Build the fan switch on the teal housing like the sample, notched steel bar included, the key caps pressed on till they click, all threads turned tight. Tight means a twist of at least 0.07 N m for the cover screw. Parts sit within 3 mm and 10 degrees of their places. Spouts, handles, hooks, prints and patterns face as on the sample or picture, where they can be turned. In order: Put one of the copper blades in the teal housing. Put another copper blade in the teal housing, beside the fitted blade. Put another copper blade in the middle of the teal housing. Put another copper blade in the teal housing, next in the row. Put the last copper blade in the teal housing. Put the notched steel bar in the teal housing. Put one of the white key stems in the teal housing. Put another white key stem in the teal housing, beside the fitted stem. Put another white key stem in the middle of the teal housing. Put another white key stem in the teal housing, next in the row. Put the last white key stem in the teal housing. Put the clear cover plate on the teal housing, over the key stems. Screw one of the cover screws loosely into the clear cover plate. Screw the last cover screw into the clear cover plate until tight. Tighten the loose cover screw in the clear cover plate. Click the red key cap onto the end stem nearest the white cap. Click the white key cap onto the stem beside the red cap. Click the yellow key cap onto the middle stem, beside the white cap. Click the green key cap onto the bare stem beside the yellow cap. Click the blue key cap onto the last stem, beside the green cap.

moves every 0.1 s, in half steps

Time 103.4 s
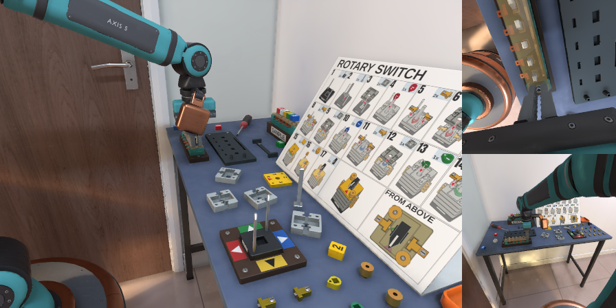C524 R473572437501600500599499517008

R497502500501638501500
R497502500501630501500
R497502500501606501500
R497502500501578501510
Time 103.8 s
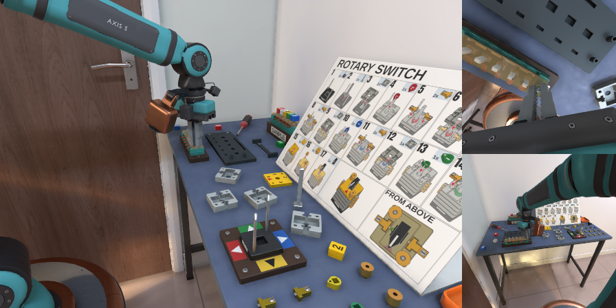C524 R473572437501600500585499447008

R497502500500546500504
hold
hold
hold
